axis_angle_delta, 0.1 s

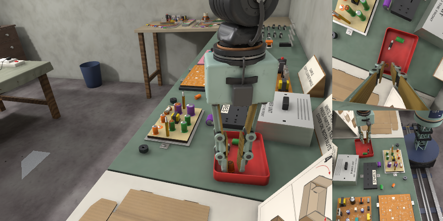R 436 -636 44, 0 0 -100, 24 -97 0, 25. Camera -7 -659 417, 82 32 -48, 32 -94 -9

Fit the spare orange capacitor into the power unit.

position: 0.2 0.0 1.4
